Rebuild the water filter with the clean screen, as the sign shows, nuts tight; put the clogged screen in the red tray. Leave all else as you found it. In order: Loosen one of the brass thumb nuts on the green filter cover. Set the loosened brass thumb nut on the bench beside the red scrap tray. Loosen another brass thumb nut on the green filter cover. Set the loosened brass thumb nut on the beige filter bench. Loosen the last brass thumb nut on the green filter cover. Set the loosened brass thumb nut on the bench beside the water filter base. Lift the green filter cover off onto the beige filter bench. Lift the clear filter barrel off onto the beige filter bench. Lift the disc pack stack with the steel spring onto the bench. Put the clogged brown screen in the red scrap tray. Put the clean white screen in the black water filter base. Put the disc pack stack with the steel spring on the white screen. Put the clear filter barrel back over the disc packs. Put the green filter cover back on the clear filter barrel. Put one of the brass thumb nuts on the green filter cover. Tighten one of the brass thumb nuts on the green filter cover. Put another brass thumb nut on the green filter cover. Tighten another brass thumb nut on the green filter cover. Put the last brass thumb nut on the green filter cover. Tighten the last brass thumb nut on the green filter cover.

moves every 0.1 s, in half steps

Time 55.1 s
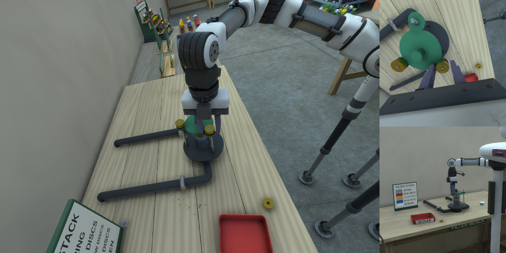C544 R495589337500600500598500480036e552533408

hold
hold
R500500500500496500500
R500500500500478500500
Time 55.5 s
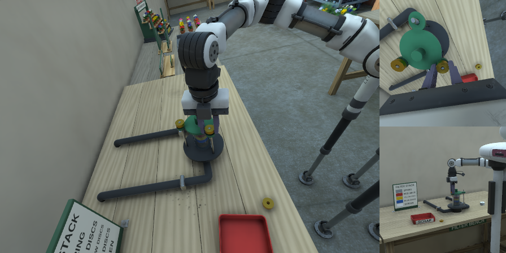C544 R495589337500600500598500483028e552533408

R500500500500454500500
R500500500500426500500e494518503
R500500500502404500500
R500498500502394500500e492522501
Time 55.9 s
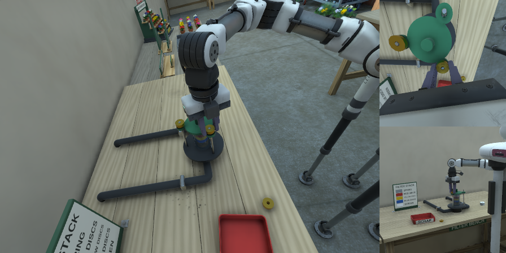C544 R495589337500600500591500540028e550537409

R500498500500392500500
R500498500500392500500e494520501
R498498500500392500500
R498498500500392500500e494520501
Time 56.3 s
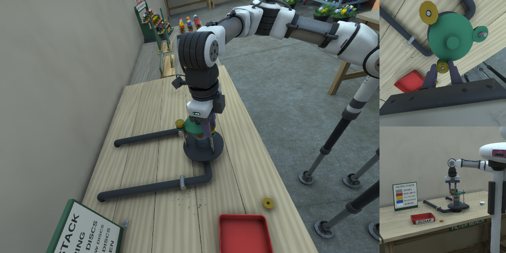C544 R496589338500600500534500594028e549542409

R498498500500392500500
R498498500500392502500e494518499
R498498500500392502500
R498498500502392502500e494514497
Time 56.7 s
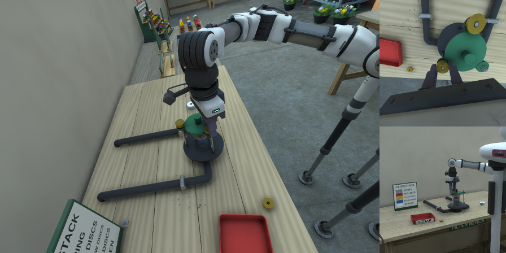C544 R496589338501600500456501590028e547547410

R498498498502392502500
R498498498500392502500e496514500
R498498498500390502500e504486500
R498498498500390502500e504484500
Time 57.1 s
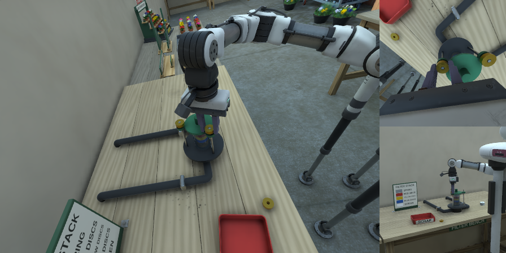C544 R495589338501600500405501530028e547548409

R498498498500392502500
R498498498500392502500e496510498
R500498498500392502500e500494498
R500498498500392502500e504484500
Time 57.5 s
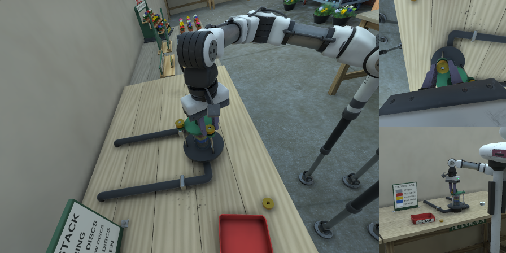C544 R495589338501600500412501452028e547548409

R500498498500392502500e502492500
R500498498500392502500
R500498498500392502500e498506500
R500498498500392502500e504484500
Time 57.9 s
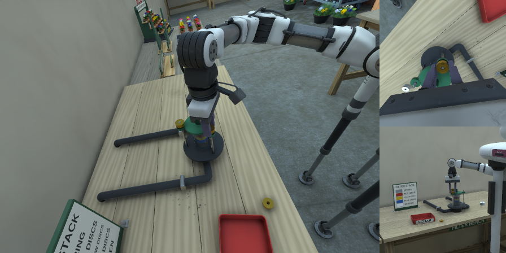C544 R495589338500600500474500404028e547548409

R500498498500396502500e504486500
R500498500500414500500
R500498500500438500500
R500498500500466500500
